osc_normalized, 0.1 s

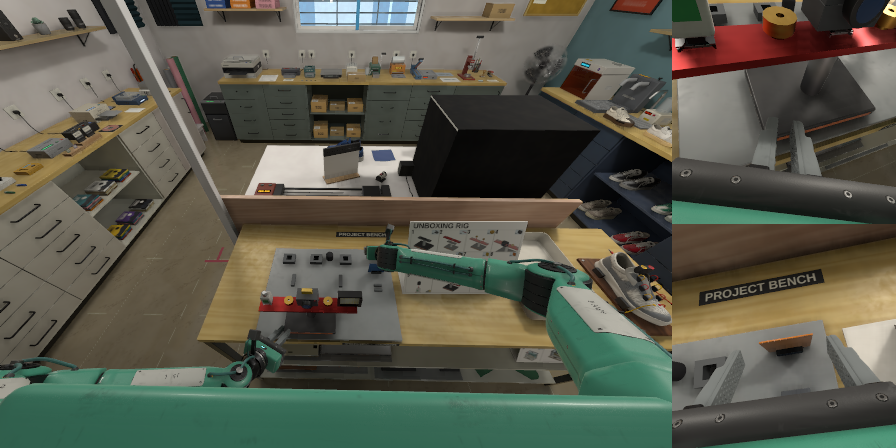R 677 -158 112, 68 0 -73, 0 -100 0, 88. L 370 176 70, 75 -35 -57, -43 -90 -1, 14. Base. Head 1 47. Camera 135 2 849, 68 1 -73, 2 -100 0

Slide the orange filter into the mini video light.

[0.000, 0.000, 0.000, 0.000, 0.000, 0.000, -0.61, 0.000, 0.000, 0.000, 0.000, 0.000, 0.000, 0.74, 0.000, 0.000, 0.000, 0.000, 0.000]
